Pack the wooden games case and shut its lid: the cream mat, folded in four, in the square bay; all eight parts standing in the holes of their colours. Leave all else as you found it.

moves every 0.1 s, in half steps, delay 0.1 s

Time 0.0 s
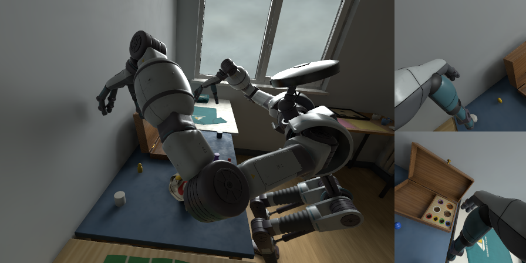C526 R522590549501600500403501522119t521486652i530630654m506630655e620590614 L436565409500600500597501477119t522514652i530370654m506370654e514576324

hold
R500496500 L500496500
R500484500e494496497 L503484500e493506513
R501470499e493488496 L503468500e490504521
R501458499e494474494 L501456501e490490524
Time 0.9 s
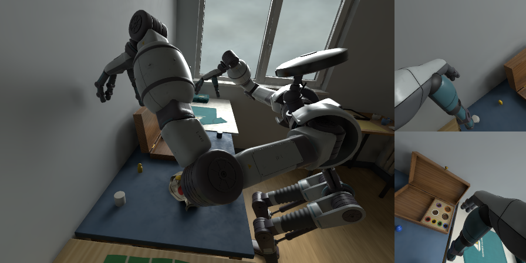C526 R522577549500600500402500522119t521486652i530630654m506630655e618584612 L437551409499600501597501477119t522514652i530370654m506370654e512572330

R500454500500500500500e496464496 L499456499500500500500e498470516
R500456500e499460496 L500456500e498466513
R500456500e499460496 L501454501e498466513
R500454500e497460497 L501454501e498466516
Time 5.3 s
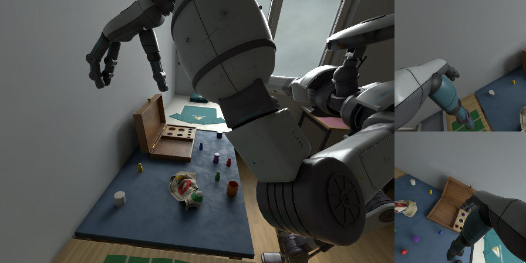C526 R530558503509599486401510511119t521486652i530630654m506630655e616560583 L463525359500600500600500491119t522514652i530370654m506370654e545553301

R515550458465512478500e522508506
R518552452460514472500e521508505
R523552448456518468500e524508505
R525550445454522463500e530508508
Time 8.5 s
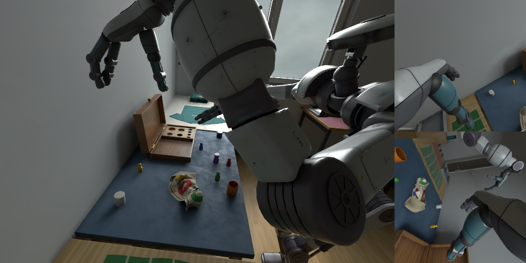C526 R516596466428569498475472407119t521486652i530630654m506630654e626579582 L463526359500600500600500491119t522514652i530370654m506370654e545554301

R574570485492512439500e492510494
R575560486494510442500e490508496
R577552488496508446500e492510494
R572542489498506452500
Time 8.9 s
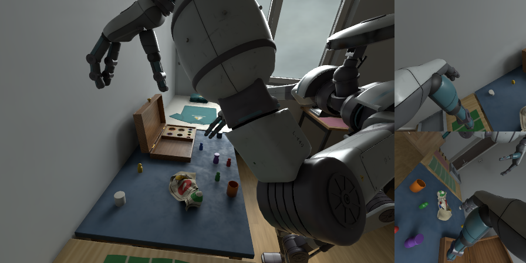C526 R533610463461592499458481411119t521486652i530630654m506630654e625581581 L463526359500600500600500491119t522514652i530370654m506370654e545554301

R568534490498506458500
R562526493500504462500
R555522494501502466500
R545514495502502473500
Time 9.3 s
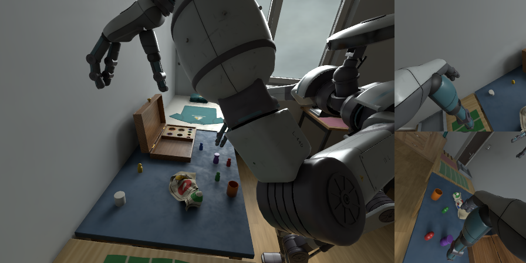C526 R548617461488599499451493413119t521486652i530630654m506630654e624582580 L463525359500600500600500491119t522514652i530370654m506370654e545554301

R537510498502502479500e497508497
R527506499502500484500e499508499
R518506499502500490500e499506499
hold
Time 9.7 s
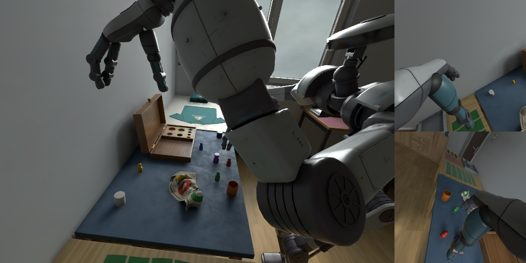C526 R554618461499600500450500413119t521486652i530630654m506630654e623583580 L463525359500600500600500491119t522514652i530370654m506370654e545554301

hold
R500500500499500499500
hold
R500500500500500500500
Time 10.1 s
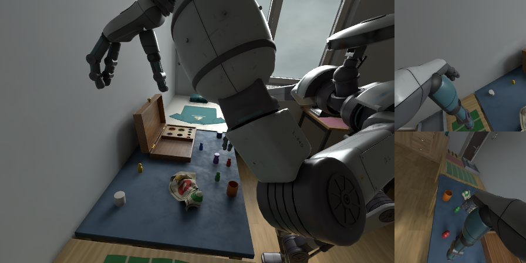C526 R555618461500600500450500413119t521486652i530630654m506630654e623583580 L462525359500600500600500491119t522514652i530370654m506370654e545553301

R500510500t500503501i500497501m500496500 L510508490500502500500t500497501i500503501m500503500e513502479
R500530500t500506501i500493501m500493500 L529524475501508501500t500494501i500507501m500507500e541498439
R500550500t500510501i500490501m500490500 L549542456501514501500t500491501i500510501m500510500e570506406
R500560497t500511501i500490500m500490500 L568554441501518501500t500489500i500510500m500511500e588518395
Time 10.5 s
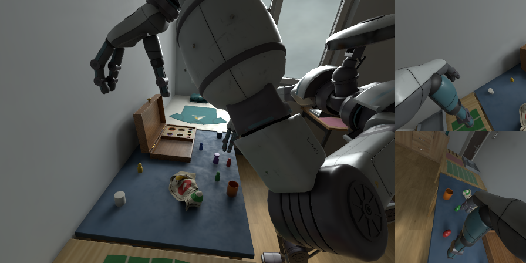C526 R555623461500600500450500413113t522491653i530624655m506625654e624584579 L466529356499600500599501487113t522509653i530376655m506375654e549554296

R503562497t500511500i500491500m500489500 L575564437503520503500t500489500i500509500m500511500
R500556500t500510500i500490500m500489500 L575568437504520502500t499489500i500510500m500511500
R499538501t500510500i500490500m500489500 L575564437503520500500t499489500i500510500m500511500
R500520500t500510500i500489500m500489500 L575564437501522501500t500489500i500510500m500511500
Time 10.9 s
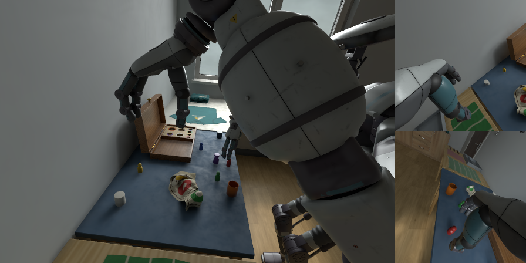C526 R555635461500600500450500413086t522505653i530611655m506611654e627588579 L481542343497600501596503474086t521495653i530389655m506389654e568560276

Rt500511500i500490500m500489500 L577564435501522501500t500489500i500510500m500511500
Rt500510500i500489500m500489500 L578566434503520500500t500489500i500511500m500511500
Rt500509500i500489500m500489500 L575562437503520500500t500490500i500510500m500505500
Rt500509500i500489500m500489500 L566556445503518500500t500498500i500504500m500505500
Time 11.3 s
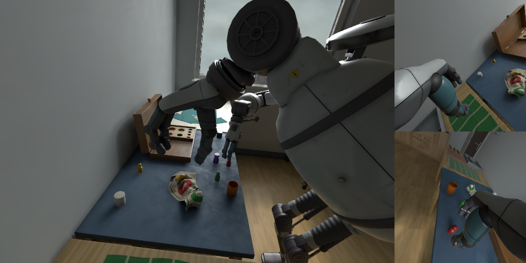C526 R555636461500600500450500413057t522518654i530596655m506596654e628589579 L498557329495600502591505458057t521481653i530404655m506403655e601562255

Rt500509500i500495500m500495500 L559550449501516501500t500498500i500503500m500504500
Rt500498500m500499500 L553546455501516501500t500501500i500502500m500501500
Rt500504499i500494499m500497499 L551540457501514501500t500494499i500506499m500501499
Rt500500499i500498500m500499500 L549538462503514500500t500499500i500501500m500501500e609372487
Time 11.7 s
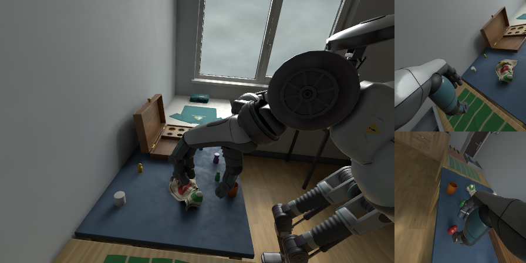C526 R555636461500600500450500413047t522523653i530589655m506590654e628589579 L509567319494600503585507448052t521479653i530408655m506405654e628542247

Rt500505500m500498500 L553544455503514500500t500498500i500501500e606382498
Rt500506500i500497500m500499500 L562554444503516503500i500498500e604396508
Rt500500501i500501500m500499500 L564556442501516501500
Rt500501500i500500499 L556544452501514501500
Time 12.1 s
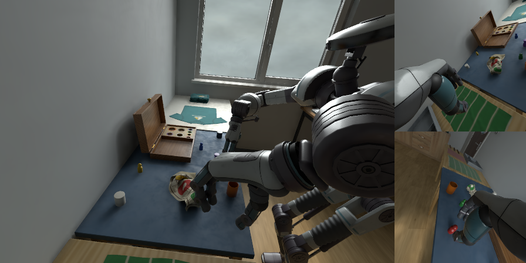C526 R555636461500600500450500413038t522528653i530586655m506588654e628589579 L521577310493600505579508439049t521477653i530408654m506407654e649521247

Ri500502500 L535530470501510501500i500499500
L513514488
L500504497
hold
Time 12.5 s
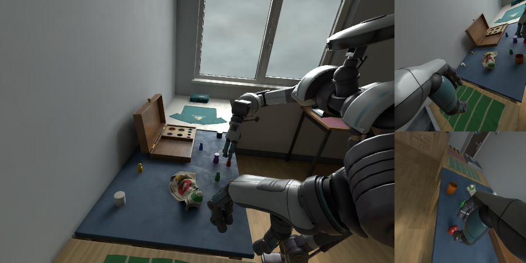C526 R555636461500600500450500413039t522528653i530588655m506588654e628589579 L526581306492600506576509436050t521477653i530407654m506407654e654518248

L500500500
hold
hold
hold
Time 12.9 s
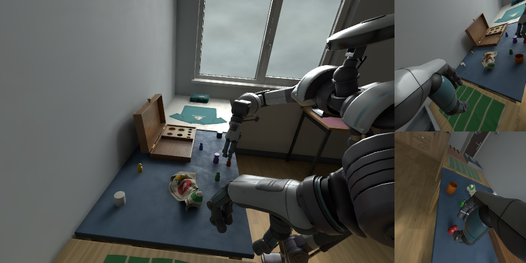C526 R555636461500600500450500413039t522528653i530588655m506588654e628589579 L526581306493600505576509436050t521477653i530407654m506407654e654518248

R500502500
R500516497
R502534496
R503546497
R501548499t500501500i500498500m500499500
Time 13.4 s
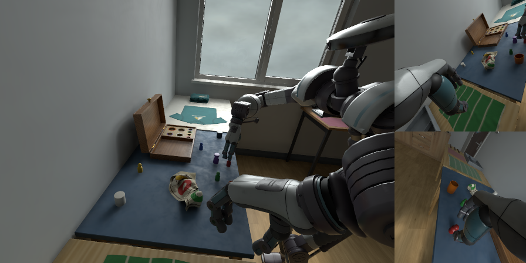C526 R555641460500600500450500413039t522528653i530588655m506588654e628591578 L526581306493600505576509436050t521477653i530407654m506407654e654518248

R500544500t500505500i500495500m500495500
R500538500i500495500
R499522501i500495500m500495500
R500508500t499504500i500495500m500495500
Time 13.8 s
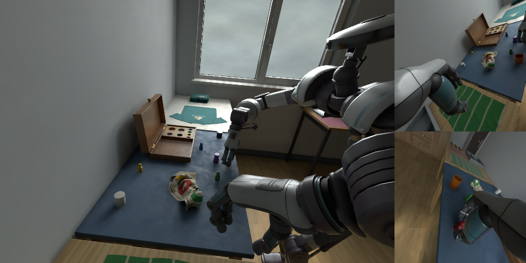C526 R555649460500600500450500413030t522533653i530583655m506584654e630594577 L526581306493600505576509436050t521477653i530407654m506407654e654518248

Ri500495500m500495500
Rt500504500i500495500m500495500
Rt500504500i500495500m500495500
Rt500504500i500495500m500495500
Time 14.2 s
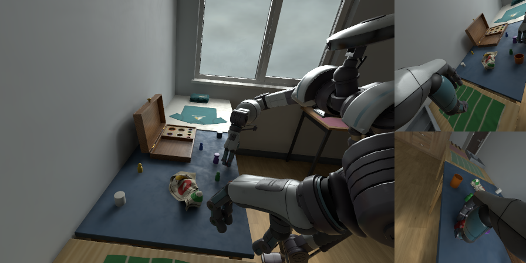C526 R555649460500600500450500413022t521536653i530578655m506578654e630594577 L526581306493600505576509436050t521477653i530407654m506407654e654518248

Rt500501500i500497500m500495500
Rt500499500i500500499m500495500
Rt500504499i500497499m500500499
Rt501508498i500495499
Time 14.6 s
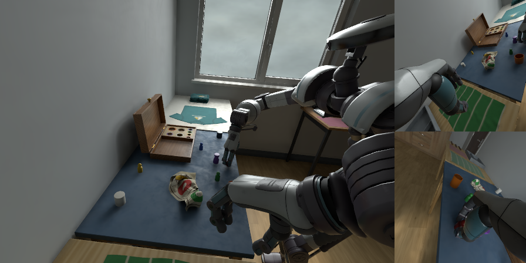C526 R555649460500600500450500413018t521536654i530575654m506573655e630594577 L526581306493600505576509436050t521477653i530407654m506407654e654518248

R500496500t500507499i500496500
R500470500i500496499m500499500
R499438501
R496410504500502500500t501505499
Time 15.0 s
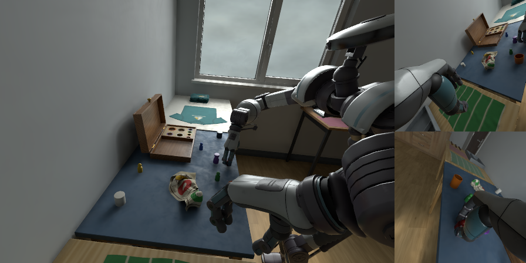C526 R555645460500600500450500413016t521538653i530575655m506575654e629592578 L526581306493600505576509436050t521477653i530407654m506407654e654518248

R488400514500506500500
R462424539500516500500t501506498
R439460564499528499500i500495498
R424488580499536499500t501507498m500498499e518466516
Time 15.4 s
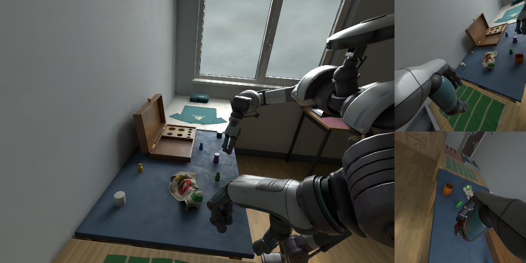C526 R550628465500600500444500417016t521538653i530575655m506575655e628584580 L526581306493600506576509436050t521477653i530407654m506407654e654518248

R423496582500538500500e515472513
R427500575500540500500e511480509
R435502568500540500500
R442502564501540501500
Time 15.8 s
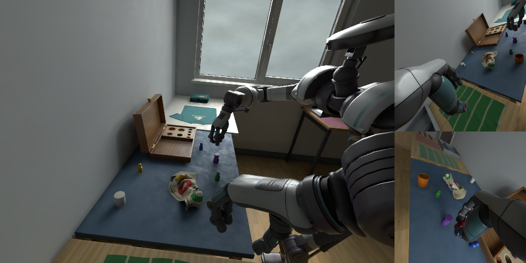C526 R535627481501600499423500436015t521538653i530574654m506574654e631580583 L526581306493600505576509436050t521477653i530407654m506407654e654518248

R448502558501540501500
R451500555501540501500
R452500554501540501500
R452502554503540500500
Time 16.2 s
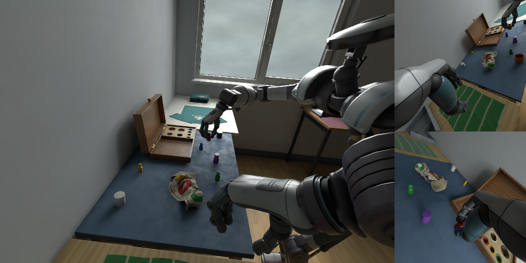C526 R524627494500600499408500460015t521538653i530574654m506574654e631580582 L526581306493600505576509436050t521477653i530407654m506407654e654518248

R453502553503540500500
R453502553501540501500
R453502553501540501500
R453502553501540501500
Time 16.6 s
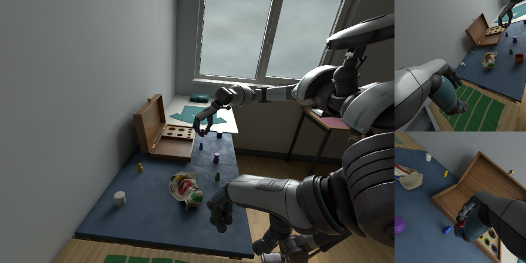C526 R516627503501600499401500484015t521538653i530574654m506574654e629582581 L526581306493600505576509436050t521477653i530407654m506407654e654518248

R451502553503540500500
R452502551503540500500e471516487
R452502551501540501500
R453502553501540501500
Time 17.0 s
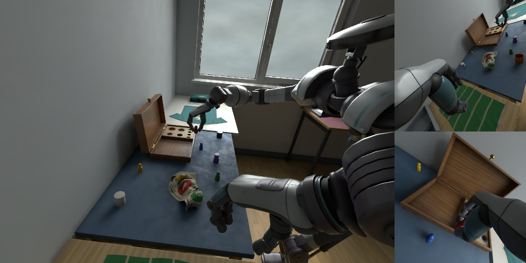C526 R506627515501600499401501513015t521538653i530574654m506574654e625585579 L526581306493600505576509436050t521477653i530407654m506407654e654518248

R453506550501538499500
R462530539503530500500
R477558525503520500500
R490570510501510501500
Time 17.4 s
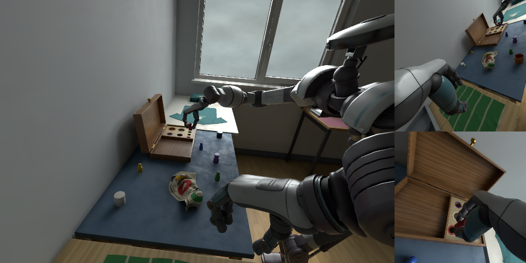C526 R496631525501600499408501540015t521538653i530574654m506574654e618591575 L526581306493600505576509436050t521477653i530407654m506407654e654518248

R499562501
R501536499
R501514499
hold
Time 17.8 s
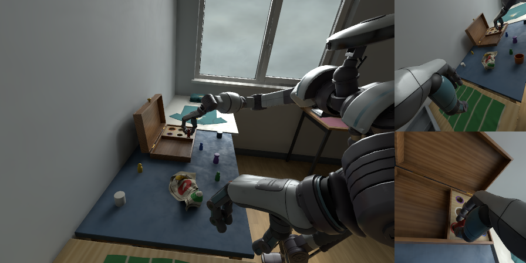C526 R496641526500600500409500542015t521538653i530574654m506574654e619595573 L526581306493600505576509436050t521477653i530407654m506407654e654518248

hold
hold
R499508499e499496501
R496518498499500501500
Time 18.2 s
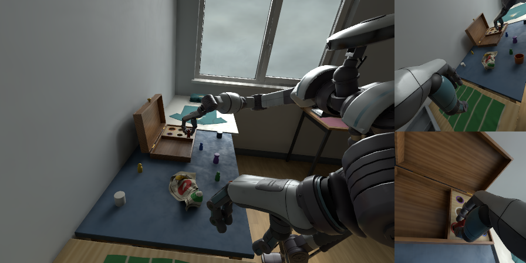C526 R495642526500600500409500542015t521538653i530574654m506574654e619594573 L526581306493600505576509436050t521477653i530407654m506407654e654518248

R497522500
R499522499
hold
R500504500
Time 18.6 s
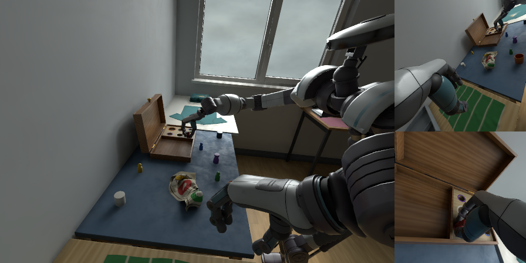C526 R495645526499600499409500542015t521538653i530574654m506574654e620596573 L526581306493600505576509436050t521477653i530407654m506407654e654518248

hold
hold
Rt501503499i500497499m500499499
Rt499500500i500499500m500499500
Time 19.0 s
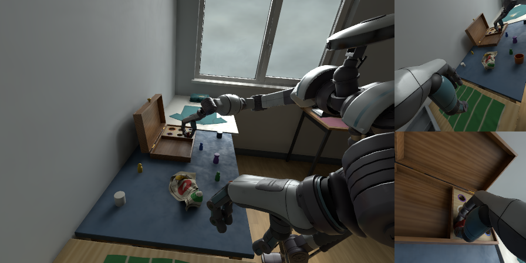C526 R495645526499600499409500542016t521538653i530574654m506574654e620595573 L526581306493600505576509436050t521477653i530407654m506407654e654518248

Rt500499500i500501500m500501500
hold
Rt500499500i500502500m500502500
Rm500502500
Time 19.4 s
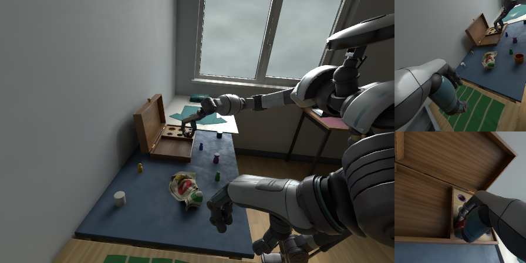C526 R495645526499600499409500542019t521536653i530576654m506576654e620595573 L526581306493600505576509436050t521477653i530407654m506407654e654518248

Rt500496500i500505500m500505500
hold
Rt500498500i500504500m500505500
hold
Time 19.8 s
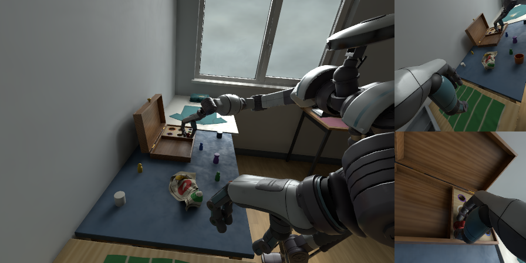C526 R495645526499600499409500542027t521533653i530581655m506581654e620595573 L526581306493600505576509436050t521477653i530407654m506407654e654518248

R500486500
R500460500i499501500
R496434490500498500500t501497500i499504500m500503500
R489422469500496500500t501494500i500507500m500506500
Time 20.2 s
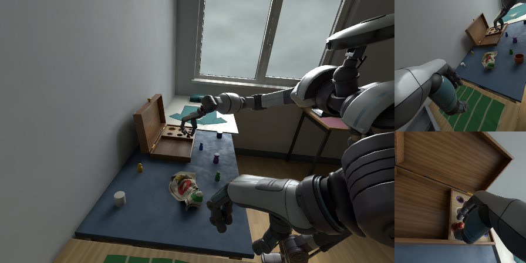C526 R495640526499600499409499542028t521533653i530582655m506582654e619594573 L526581306493600505576509436050t521477653i530407654m506407654e654518248

R479436443500494500500
R468466417500490500500t500497500e437516466
R463492403501488499500i500501500e429526454
R460500397501488499500e428530447
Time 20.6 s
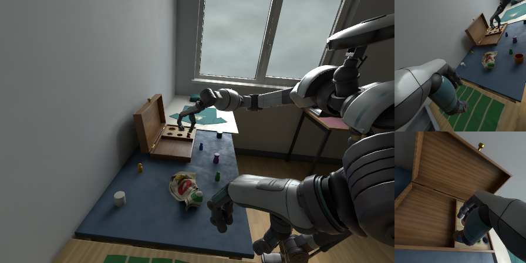C526 R489630510499600499407500536040t521528653i530588655m506588654e607596567 L526581306493600505576509436050t521477653i530407654m506407654e654518248

R462500396500488500500e429530443
R462498396500488500500e431524442
R463498397500488500500e432522440
R462498396500488500500e435518438
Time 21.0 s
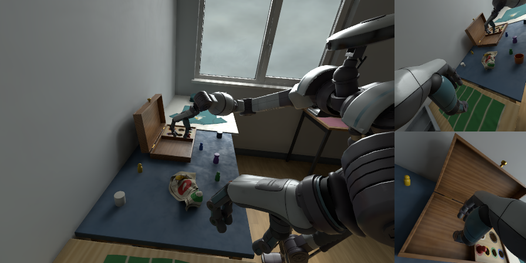C526 R481630489500600500404500528040t521528653i530588655m506588654e592601555 L526581306493600505576509436050t521477653i530407654m506407654e654518248

R460502397500488500500e437516436
R460500397499488501500
R457500400499486501500
R453498401501484501500
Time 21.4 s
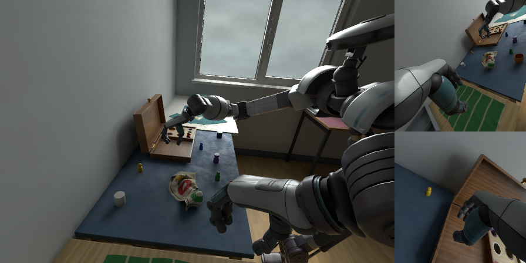C526 R472630468500600499402500519040t521528653i530588655m506588654e579605541 L526581306493600505576509436050t521477653i530407654m506407654e654518248

R444498407501482501500e439496431
R436502412500480500500e441490432
R426500422499478501500e444484432
R415500431499474501500e447480432
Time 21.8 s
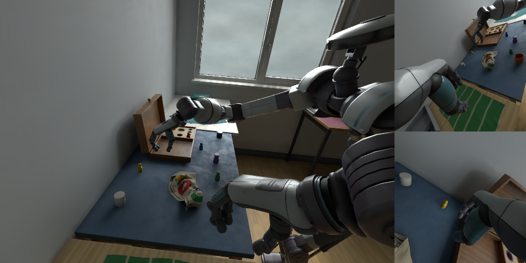C526 R459630449501600500400501505040t521528653i530588655m506588654e566603526 L526581306493600505576509436050t521477653i530407654m506407654e654518248

R409502443499472501500e449474435
R406506451499472501500
R419516461500476503500
R447534476500484503500
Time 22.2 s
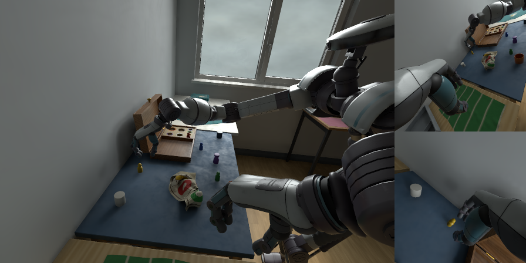C526 R443631439501600500401501488040t521528653i530588655m506588654e557598515 L526581306493600505576509436050t521477653i530407654m506407654e654518248

R475538491
R492522500
hold
R501500501499500501500
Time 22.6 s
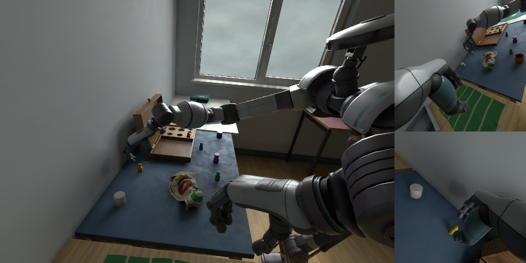C526 R437636437500600500401500483040t521528653i530588655m506588654e555598508 L526581306493600505576509436050t521477653i530407654m506407654e654518248

R501502501
hold
hold
hold
R500518500
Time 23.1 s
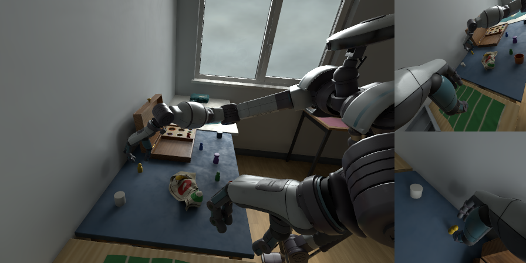C526 R438636437500600500402500483040t521528653i530588655m506588654e555598509 L526581306493600505576509436050t521477653i530407654m506407654e654518248

R499536499
R499548499
R497546500t500502500i500498500m500499500
R500546500t500505500i500495500m500495500
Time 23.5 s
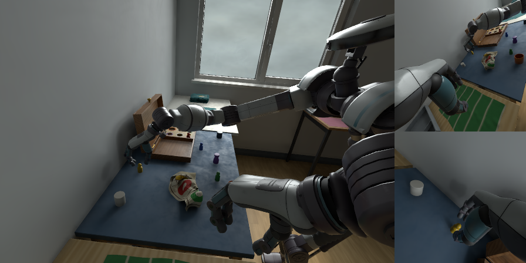C526 R437642437500600500402500483040t521528653i530588655m506588654e556601507 L526581306493600505576509436050t521477653i530407654m506407654e654518248

R500540500t500505500e506510497
R500522500t500505500i500495500m500495500
R499506501t500504500i500495500m500495500
Rt500504500i500495500m500495500
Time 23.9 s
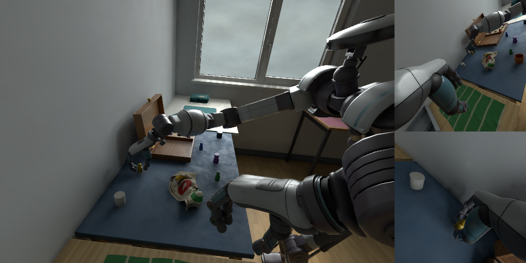C526 R437650437500600500401500483030t522533653i530583655m506583654e557603507 L526581306493600505576509436050t521477653i530407654m506407654e654518248

Rt500504500i500495500m500495500
Rt500504500i500495500m500495500
Rt500504500i500495500m500495500
Rt499500500i500499500m500495500
